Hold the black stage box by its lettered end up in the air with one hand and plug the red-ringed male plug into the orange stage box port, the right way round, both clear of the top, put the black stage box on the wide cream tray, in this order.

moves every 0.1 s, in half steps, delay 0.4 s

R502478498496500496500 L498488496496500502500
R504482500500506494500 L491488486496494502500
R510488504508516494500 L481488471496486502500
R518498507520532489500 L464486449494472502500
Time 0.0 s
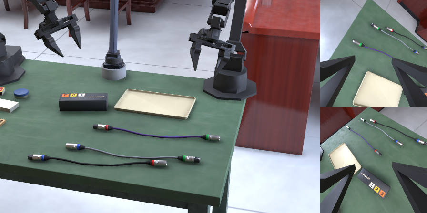C528 R425670657552576461422524442066 L535680634478587455405470488066

R525506513530546489500 L447484432492462502500
R531510519539562484500 L430486413490448502500
R535514523549578482500 L420494393490434500500
R539514526557588480500 L411500382490426500500
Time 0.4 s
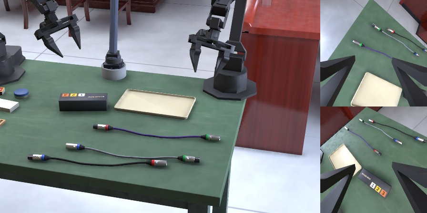C528 R425671657550577461419527448066 L535681632481587455406470483066

R541514526561592479500 L409508376490422500500
R541514526563594479500 L411518378490422500500
R541516526565596479500 L411528380490422500500
R543524528565596479500 L413546387492426500500
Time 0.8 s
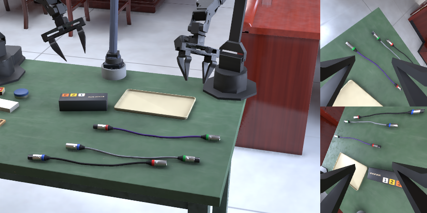C528 R429676660542583464409541490066 L525682619495586450417469454066

R543532528565596477500 L416562395492430500500
R543554528565596477500 L424576405492436502500
R541582530567598479500 L432586413492440502500
R537600527559588482500 L445588426492450502500
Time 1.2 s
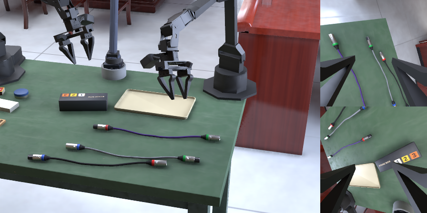C528 R434682665533591476426541554066 L512688600518585450445467423066

R527610521547570486500 L458586446494464502500
R516598511532546489500 L473574467494478502500
R510578502 L483560483496490502500
R504550496 L490536492496496502500
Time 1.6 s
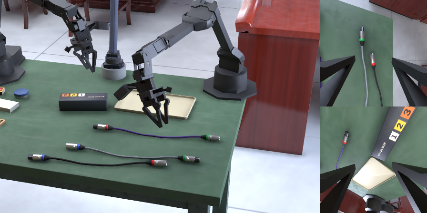C528 R440694670534594493472517594066 L501703586535584459476466409066

hold
hold
hold
hold
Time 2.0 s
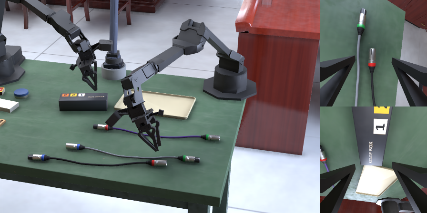C528 R443710672537593501496501600066 L497718581541584464487466407066

R500484494498504494500 L492484492494498502464
R496478490498506492500 L487482487492496502500
R489480486500512488500 L483482481490494500500
R485482483501516486500 L481486477488492500500
R487490483502514488500 L485500485490494500500
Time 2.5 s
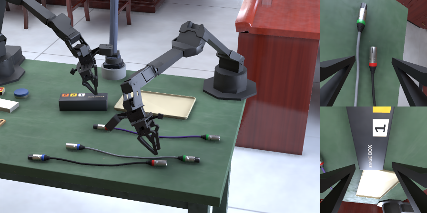C528 R443713672537593501498500600066 L497720581541584464488466407066

R491502486500508492500 L488512492494498500500
R498510492 L490514496
R502520494498502496500 L490510494
R502530496 L490506494
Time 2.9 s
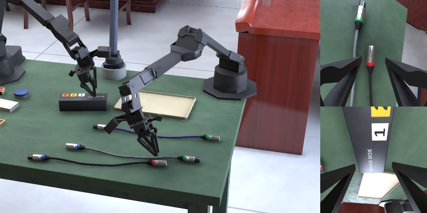C528 R442715672539592501502498600066 L496721579543583464490464407038

R500536496 L492506498
R500530496
R502520496 L492496500
hold
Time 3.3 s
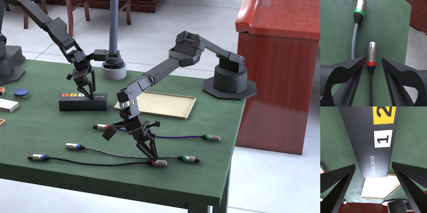C528 R440718670541591500505497600066 L496725578544582463491464407030

L492490498
hold
hold
R502492496498500498460 L492490498496500502470
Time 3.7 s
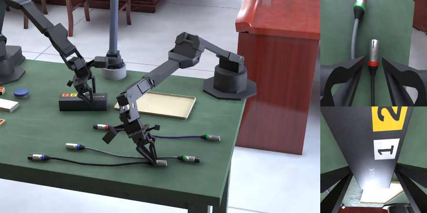C528 R440724670541591500505497600066 L495728578544582463491463407030

R502492496498500498460
R502492496498500498460
R502492496498500498490
R502492496498500498490
R502492496498500498490
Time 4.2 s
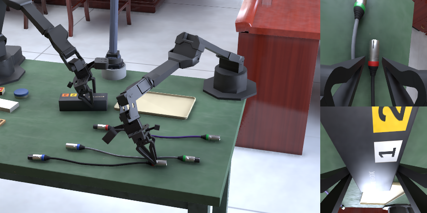C528 R440725670541591500506497600061 L495728578544582463491463407027

R504474494498500496500 L492468496496500504500
R510440490494502492500 L490434494494500506500
R511404488494502490500 L488396494490500508500
R515368487492504488500 L490358496486500511500
R521338481489514484500 L490326498477492523500
R521328477491532482500 L492308502462482538500
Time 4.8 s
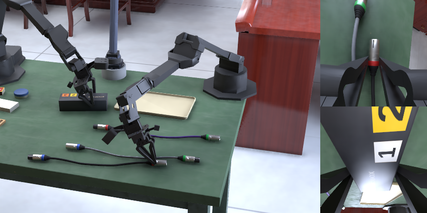C528 R440725670541591500506497600059 L495728578544582463491463407018

R517340477493550482500 L494310504448472552500
R515360477493564482500 L496320504440468560500
R511380476493570482500 L496322504441464566500
R509394476493574484500 L500316504445462570500
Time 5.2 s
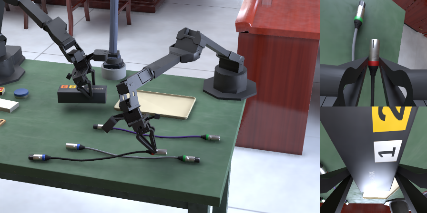C528 R440714670541591499511496599059 L495716578542582462495460408018

R507400474495574484500 L502308506453460576500
R505400474495576484500 L502302504457460580500
R505406476495574484500 L502294504461462586500
R503414476496576488500 L504286504462466590500
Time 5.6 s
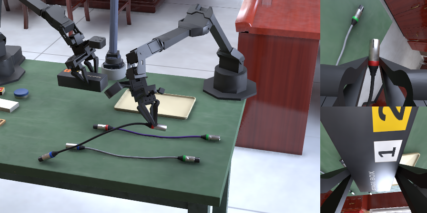C528 R440702667540590486546494589059 L494694579526580446527440425018

R503418476496576488500 L502276510462470594500
R501418474496576490500 L503270520466474595500
R501424474496576490500 L496294546480476593500
R499426474498576492500 L487334583504480588500
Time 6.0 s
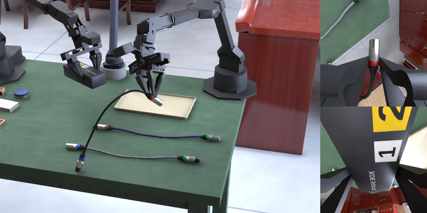C528 R439696663531590470583490555059 L493669580506575434569449449018

R499426476498576492500 L477380619525482581500
R499424476498576492500 L470416649545484574500
R499424476498578490500 L465440670559482564500
R497424474498578490500 L459462682568482555500
